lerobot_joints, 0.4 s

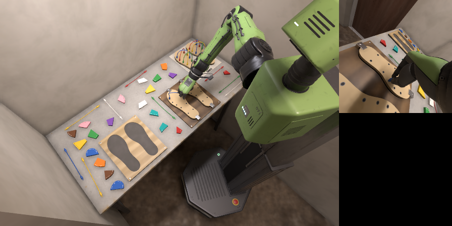R joints -61 65 98 11 30, 200 -407 58, 13 -8 -99, 80 60 6, 0, tips 13 37 124, 17 51 126, 7 44 66, -10 41 59. Torso joints 847. Base. Camera 451 259 1105, -12 -48 -87, -97 22 1
{"j1.pos": -60.9, "j2.pos": 64.8, "j3.pos": 98.1, "j4.pos": 11.3, "j5.pos": 30.0, "grip.pos": 0, "thumb_x.pos": 13.4, "thumb_y.pos": 37.0, "thumb_z.pos": 124.4, "index_x.pos": 17.4, "index_y.pos": 51.2, "index_z.pos": 125.6, "middle_x.pos": 6.7, "middle_y.pos": 43.8, "middle_z.pos": 66.3, "ring_x.pos": -9.7, "ring_y.pos": 41.4, "ring_z.pos": 58.9, "t1.pos": 846.5, "forward.pos": 0.0, "left.pos": 0.0, "turn_left.pos": 0.0}

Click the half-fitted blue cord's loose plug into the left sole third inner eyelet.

{"j1.pos": -61.0, "j2.pos": 64.1, "j3.pos": 97.5, "j4.pos": 11.3, "j5.pos": 29.8, "grip.pos": 0, "thumb_x.pos": 16.2, "thumb_y.pos": 45.5, "thumb_z.pos": 121.9, "index_x.pos": 18.5, "index_y.pos": 41.6, "index_z.pos": 122.7, "middle_x.pos": 6.7, "middle_y.pos": 43.8, "middle_z.pos": 66.2, "ring_x.pos": -9.7, "ring_y.pos": 41.3, "ring_z.pos": 58.9, "t1.pos": 846.1, "forward.pos": 0.0, "left.pos": 0.0, "turn_left.pos": 0.0}
